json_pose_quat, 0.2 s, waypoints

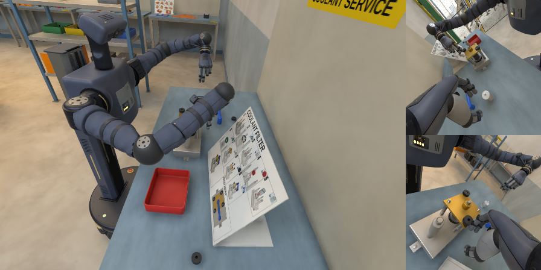R 514 -61 1005, 0 0 -100, -43 90 0, 35, tips 15 20 124, 23 68 125, 6 72 125, -10 40 66, -22 39 59. L 430 335 1043, 0 0 -100, -18 98 0, 38, tips 15 -21 124, 23 -73 125, 6 -73 125, -10 -40 66, -22 -39 59. Base. Camera 571 -768 1497, -7 78 -62, 99 14 6
{"right": {"position": [0.514, -0.061, 1.005], "rotation": [0.002, 0.219, -0.976, -0.001], "gripper": 0.035, "thumb": [0.015, 0.020, 0.124], "index": [0.023, 0.068, 0.125], "middle": [0.006, 0.072, 0.125], "ring": [-0.010, 0.040, 0.066], "little": [-0.022, 0.039, 0.059]}, "left": {"position": [0.430, 0.335, 1.043], "rotation": [0.001, -0.088, 0.996, -0.001], "gripper": 0.038, "thumb": [0.015, -0.021, 0.124], "index": [0.023, -0.073, 0.125], "middle": [0.006, -0.073, 0.125], "ring": [-0.010, -0.040, 0.066], "little": [-0.022, -0.039, 0.059]}, "base": [0.000, 0.000, 0.000]}

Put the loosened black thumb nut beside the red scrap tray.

{"right": {"position": [0.499, -0.042, 1.005], "rotation": [0.000, 0.219, -0.976, 0.001], "gripper": 0.039, "index": [0.024, 0.074, 0.125], "middle": [0.005, 0.073, 0.125], "little": [-0.021, 0.039, 0.059]}, "left": {"position": [0.429, 0.335, 1.043], "little": [-0.021, -0.039, 0.059]}}
